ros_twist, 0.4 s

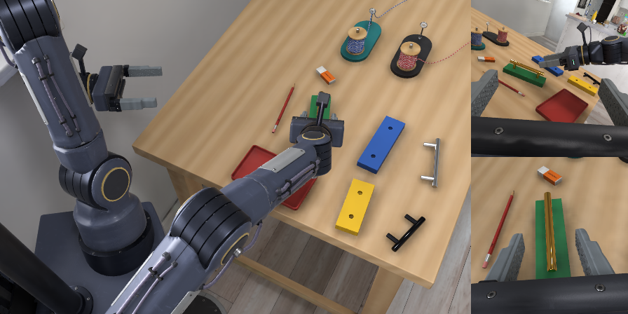R 541 359 93, 22 81 -54, 96 -27 0, 55. L 183 399 225, 100 -6 -7, -4 -97 22, 110. Camera 367 -342 977, -3 57 -82, 99 -9 -9

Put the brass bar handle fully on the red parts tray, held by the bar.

right_twist: {linear: {x: 0.021, y: 0.081, z: -0.071}, angular: {x: 0.00, y: 0.00, z: 0.00}}
right_gripper: {position: 0.055}
left_twist: {linear: {x: 0.000, y: 0.000, z: 0.000}, angular: {x: 0.00, y: 0.00, z: 0.00}}
left_gripper: {position: 0.110}
